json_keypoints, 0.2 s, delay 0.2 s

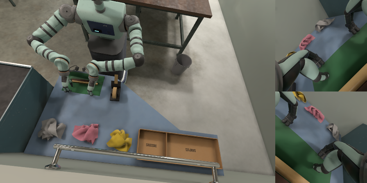R 594 -144 15, 0 7 -100, 100 0 0, 26, tips 13 20 104, 18 59 105, 3 59 105. L 593 10 15, 0 -7 -100, -100 0 0, 26, tips 13 -20 104, 18 -58 105, 3 -59 105. Base. Camera 961 297 875, -44 5 -90, -12 99 11
{"right": {"points": [593.8, -152.4, 134.7, 570.7, -144.1, 14.9, 617.0, -144.1, 14.9], "thumb": [12.8, 19.9, 104.1], "index": [17.6, 58.7, 105.3], "middle": [3.3, 59.1, 105.2]}, "left": {"points": [593.6, 18.6, 134.6, 570.3, 10.2, 15.0, 616.3, 10.2, 14.8], "thumb": [12.6, -19.9, 104.2], "index": [17.8, -58.4, 105.4], "middle": [3.4, -58.7, 105.0]}, "base": [0.0, 0.0, 0.000]}

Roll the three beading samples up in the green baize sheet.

{"right": {"points": [593.5, -152.1, 132.8, 570.3, -143.7, 13.1, 616.6, -143.7, 13.0], "thumb": [12.9, 19.7, 104.0], "index": [17.6, 58.9, 105.2], "middle": [3.3, 58.9, 105.0]}, "left": {"points": [593.3, 18.8, 132.9, 570.1, 10.4, 13.3, 616.0, 10.3, 13.2], "thumb": [12.2, -19.6, 104.1], "index": [17.9, -58.1, 105.5], "middle": [3.3, -59.5, 105.1]}}
